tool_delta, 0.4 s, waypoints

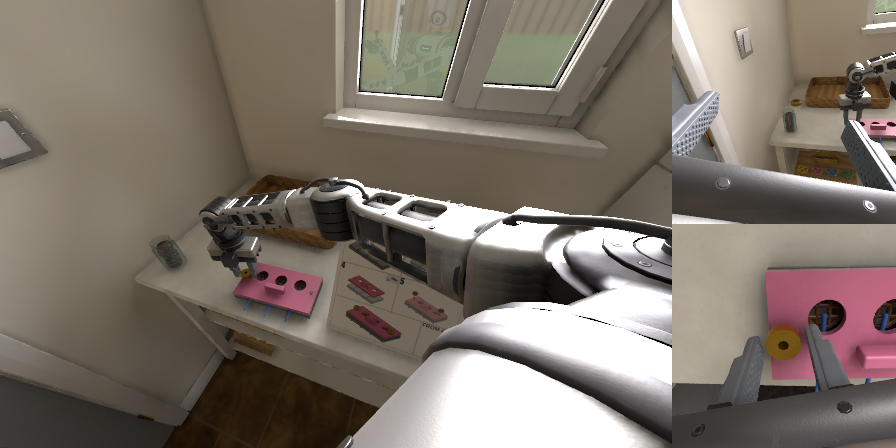R -252 519 375, 0 100 -1, 100 0 -6, 38. L -518 151 -91, 6 7 100, 93 35 -8, 110. Base. Head -36 42. Camera 574, 0 67 74, 100 0 0

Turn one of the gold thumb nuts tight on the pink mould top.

R500500500499500397500 L500500499 B500500500
